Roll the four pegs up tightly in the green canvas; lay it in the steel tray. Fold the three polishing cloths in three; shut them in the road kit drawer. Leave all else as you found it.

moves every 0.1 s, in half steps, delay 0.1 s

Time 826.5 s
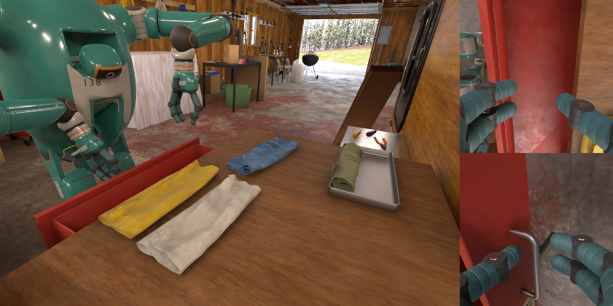C524 R411597418549587494423547543027t500477645i512521647m488521647e373529351 L465557444500600500584500446036t500527645i512474647m488474647e490486513

R480474465501504522500
R491470474503504520500 L502500496
R497468482503502520500 L504500489
R500466487503502520500 L507500482
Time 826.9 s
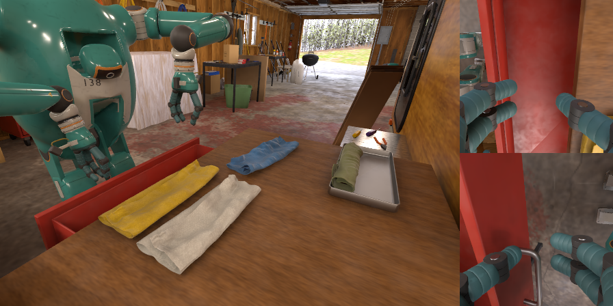C524 R407591411535594495418533546027t500477645i512521647m488521647e372517344 L465557443500600500584500446036t500527645i512474647m488474647e490486513

R502468486503502518500t500499500i500502500m500502500e523438490 L507502480m500501500
R505472484504502515500 L508502474t500497499i500503499m500503499
R510478477503500513500 L508502471t500501500i500501500m500501500
R523484465501500512500t500499500 L510502464t500500501
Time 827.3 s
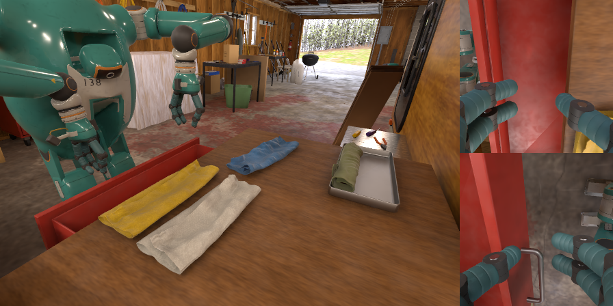C524 R407584408523597497415521548029t500477645i512523647m488523647e376504341 L467557438500600500584500446034t500526645i512475646m488475646e489487509

R536488452500500507500 L513502457i500499500
R546488445500500507500 L514502452
R548488441500502507500t500499500i500501500m500501500 L514502452t500499500i500501500m500501500
R546482442500502507500 L512504453i500500501m500501500
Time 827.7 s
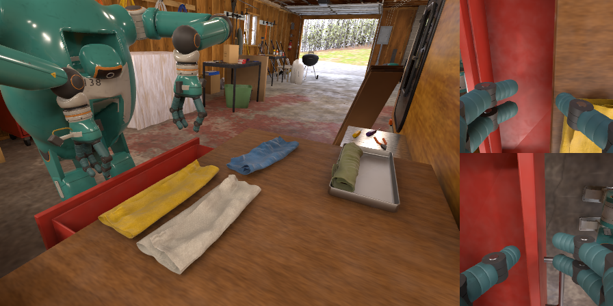C524 R415581397516599498414516548030t500476645i512523647m488523647e374493339 L470558429500600500584500446035t500527646i512475646m488475647e488488501

R542478446499502508500 L510504454m500500499
R539472445499502508500 L509504456m500499500
R538468444500504507500 L509504456m500499500
R539466445499504506500 L509506456
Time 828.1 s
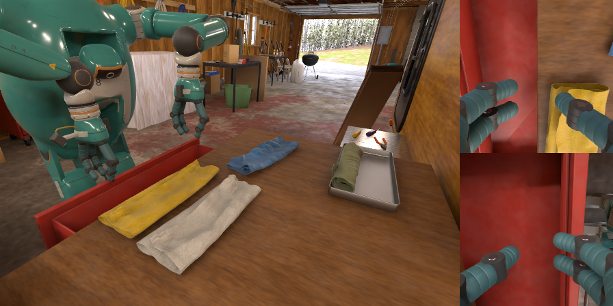C524 R424576385510599497414510550032t500475645i512524647m488524647e372485338 L472559419500600500584500446034t500526646i512475647m488475646e486489492

R539466445498502507500t500499500i500501500m500501500 L509506456i500500499
R540470444499502508500 L510506457
R546472445500502507500t500499500 L511506459
R551476441502502506500 L512506456
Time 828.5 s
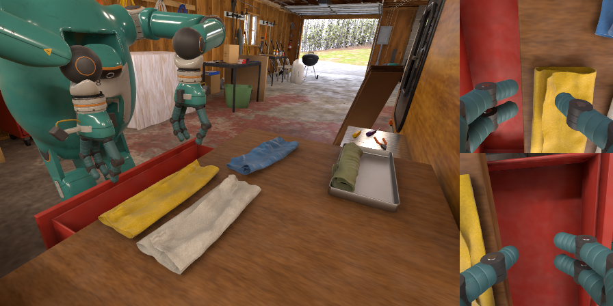C524 R433568373505600497415506552033t500474645i512525647m488524647e372479338 L474560409500600500584500446034t500526646i512475646m488475646e483491483

R555476438502502506500 L514506452
R558478438504502505500e527496512 L515504453
R555480440504502505500e530498513 L513504457
R546484452 L510504467
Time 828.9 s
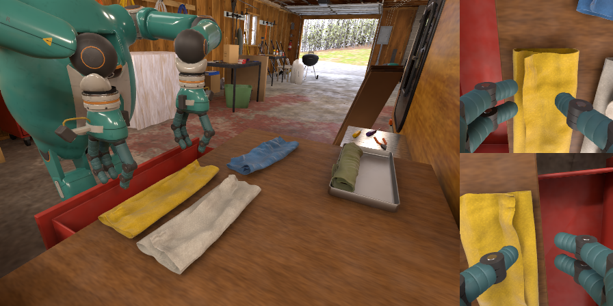C524 R445563359501600500415500553034t500474645i512525647m488525647e376478340 L478561399500600500584500446034t500526646i512475646m488475646e478492474

R532490466500500503500 L506506478
R518492481 L505500486
hold
hold
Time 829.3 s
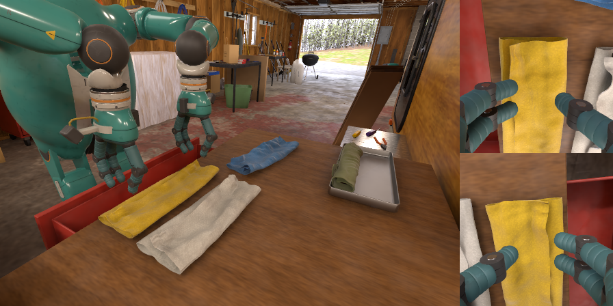C524 R450561353499600501415499553034t500474645i512525647m488525647e381479342 L479562395500600500584500446034t500526646i512475646m488475646e474493468

hold
B501500500
B510500500
B525500500
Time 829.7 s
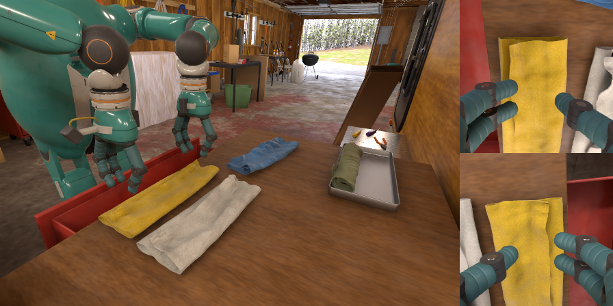C524 R451561353499600500415499553034t500474645i512525647m488525647e381479342 L479562395500600500584500446034t500526646i512475646m488475646e474493468

B539500500
B545501500
B541501500
B527500500
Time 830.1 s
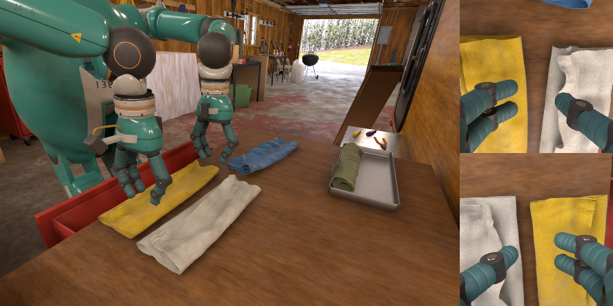C524 R465562344499600500415499553034t500474645i512525647m488525647e393479334 L494562386500600500584500446034t500526646i512475646m488475646e487493461

hold
hold
hold
hold
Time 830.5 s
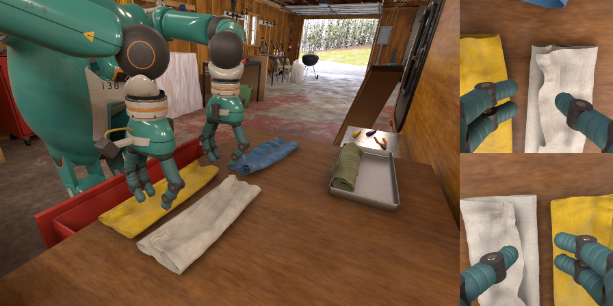C524 R469561342499600500415499553034t500474645i512525647m488525647e400479331 L497562383500600500584500446034t500526646i512475646m488475646e493493457

hold
hold
hold
hold
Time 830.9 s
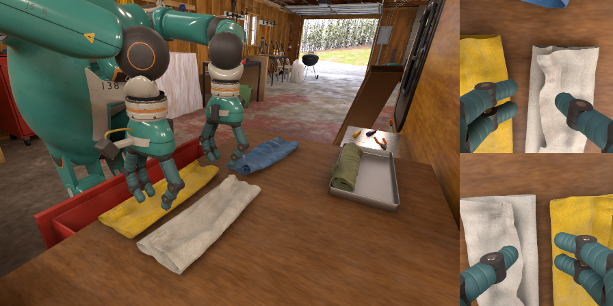C524 R469561342499600500415499553034t500474645i512525647m488525647e399479331 L497562384500600500584500446034t500526646i512475646m488475646e492493457

hold
hold
R511506492 L508506494
R522512483 L516512488
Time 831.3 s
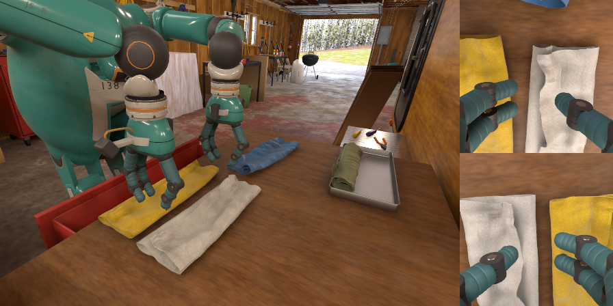C524 R469561342499600500415499553034t500474645i512525647m488525647e399479331 L497562384500600500584500446034t500526646i512475646m488475646e492493457

R530518477 L525520483
R532520473499502498500 L530524480
R529518475 L527520482
R525514481 L519514485
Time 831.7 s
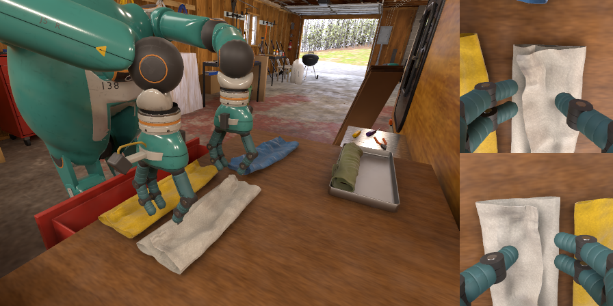C524 R475565337499600500416499554034t500474645i512525647m488525647e404483333 L503566380500600500584500446034t500526646i512475646m488475646e488495453

R514508489 L510508493
hold
R500500500
hold
Ri500499500m500499500 L503502500t500498500i500502500m500502500
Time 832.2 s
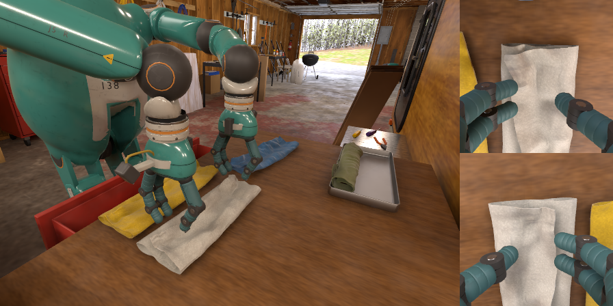C524 R478566335500600500416500554034t500474645i512525647m488525647e407485335 L504567378500600500584500446034t500526646i512475646m488475646e485497449

R505506496t500504499i500497499m500496499 L508506497t500495499i500503500m500503500
R511512494t500502500i500498500m500498500 L511512494t500498500i500502500m500502500
R512518493t500504499i500497499m500496499 L512518493t500495498i500503499m500504499
R511520492t500500501i500500501m500501500 L514520495t500501500i500500501m500500501
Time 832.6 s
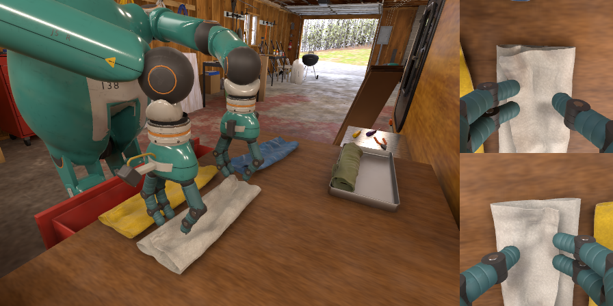C524 R479568334499600500416500554029t500476645i512523646m488522647e408486335 L506569378500600500584500446029t500523645i512477646m488477646e484498448

R508522494i500501500m500501500 L509522498m500499500
R503522498i500501500 L504522499
R498522501t500499500 L498522501
R495522504 L495522504i500500499
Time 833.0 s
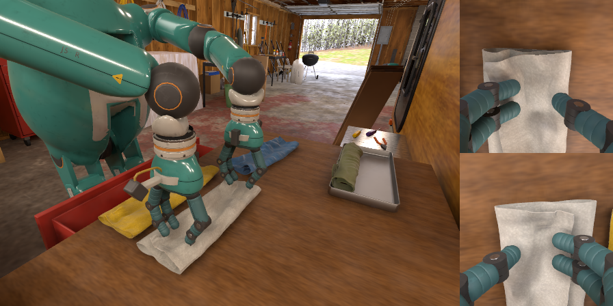C524 R481572333499600500416500554029t500476646i512523647m488523646e410490337 L508574377500600500584500446030t500524645i512477647m488477646e480500445

R495520504 L497520502
R497518502e501502502 L498516501
L498510501
hold
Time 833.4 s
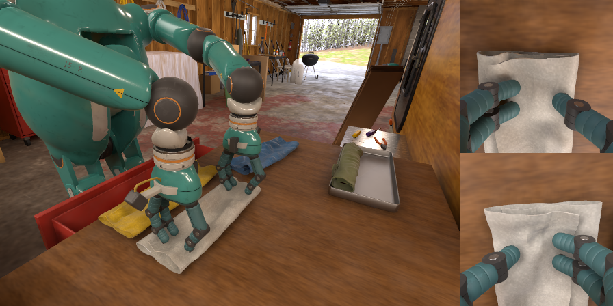C524 R480577334500600500416500554030t500476646i512523646m488523647e410492337 L507578378500600500584500446030t500524645i512477646m488477646e479503445

L500500500
R500500500
hold
R500504500 L500502500
R500506500 L500506500
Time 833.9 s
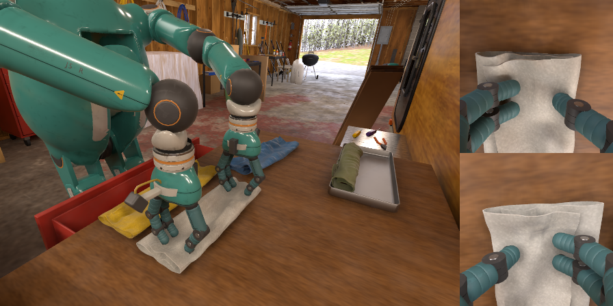C524 R480577334500600500416500554030t500476646i512523646m488523647e411492337 L507578378500600500584500446030t500524645i512477646m488477646e479503445

R500508500 L500508500
R500510500 L500508500
Li500500501
Rt500504500i500496500m500496500 L502508499t500497501i500503501m500503501
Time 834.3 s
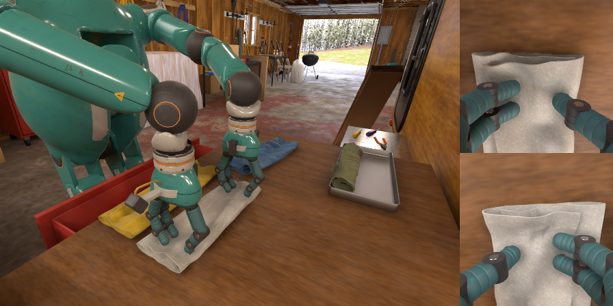C524 R480577334500600500416500554030t500476645i512523646m488523646e411492338 L507579378500600500584500446030t500524645i512477646m488477646e478503445

Rm500495500 Li500504501m500504501
Rt500504500i500496500 Lt500496500i500504500
Rt500504500i500496500m500495500 L500508500t500494500i500505500m500505500
Rt500504500i500496500 L500506500i500505500m500506500
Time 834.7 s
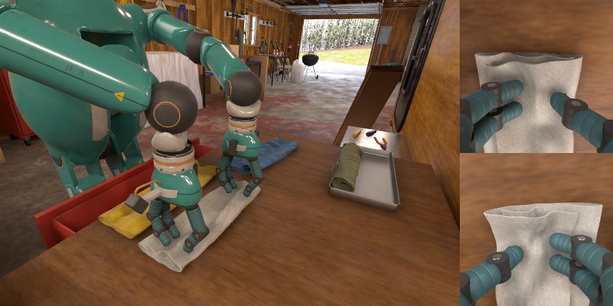C524 R480578334500600500416500554023t500479645i512520646m488519646e411492338 L507579378500600500584500446024t500521646i512480647m488480647e478503444

R499506498t500504500i500496500m500496500 Lt500495500i500505500
Rt500504500i500496500m500495500 Lt500495500i500505500m500505500
Rt500504500i500496500 L503504500t500495500i500505500m500505500
Rt500504500i500495500m500495500 Lt500495500i500505500m500505500
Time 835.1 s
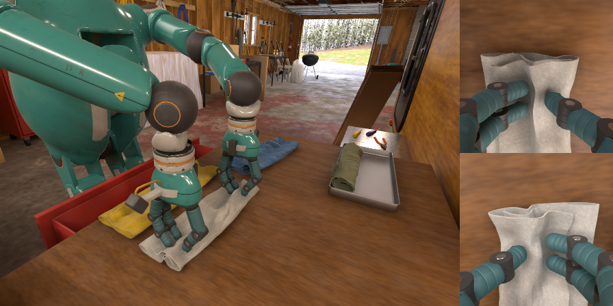C524 R480577334500600500416500554017t500482645i512517646m488517647e411492337 L507579378500600500584500446015t500516646i512485646m488485647e479503445

Rt500504500i500495500m500495500 Lt500495500i500505500m500506500
Rt500504500i500495500m500495500 Lt500495500i500505500m500506500
Rt500504500i500495500m500494500 Lt500495500i500505500m500506500
R499506498t500505500i500495500m500494500 Li500505500m500506500
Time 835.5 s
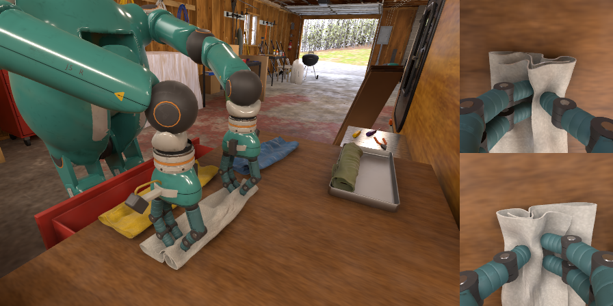C524 R480577334500600500416500554009t500486645i512512647m488513647e411492337 L507579378500600500584500446004t500512646i512490647m488490647e479503445

Rt500505500i500494500m500493500 Lt500499499i500506500m500507499
R499508498t500500499i500494500m500498499 Li500506500m500508499
Rt500500499i500493499 Li500507499m500508499
Ri500492499 Lt500492497i500505497m500506497
Rt500507497i500494497m500493497 Lt500480491i500513493m500514492
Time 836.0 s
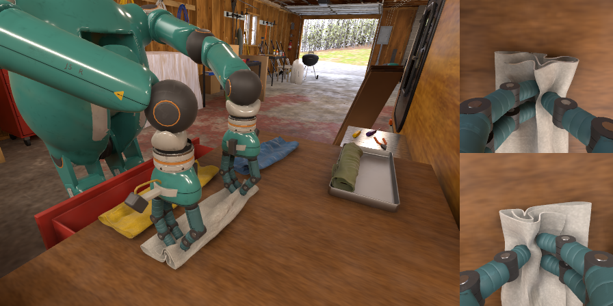C524 R480577334500600500416500554007t500485646i512508648m488511647e411492337 L507579378500600500584500446002t500514646i512495648m488494648e479503445

Rt500518492i500486493m500485494 Lt500470483i500520488m500521487
Rt500528485i500479488m500479490 Lt500469481i500522487m500524486
Rt500528484i500479488m500480490 Lt500470482m500523487
Rt500526485
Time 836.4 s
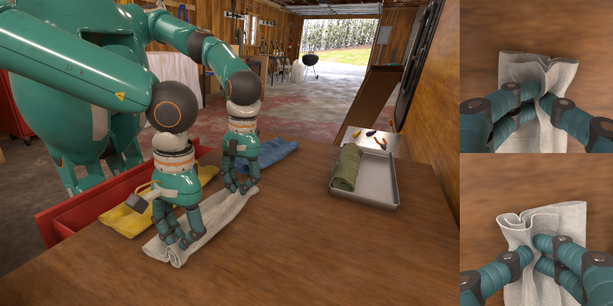C524 R480577334500600500416500554000t500490644i512505646m488505645e411492337 L507579378500600500584500446000t500511645i512496646m488495647e479503445

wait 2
R497500500 L498500501
R496492501 L498492501
R496484501i500479488 L498482504
R496478501 L496476505
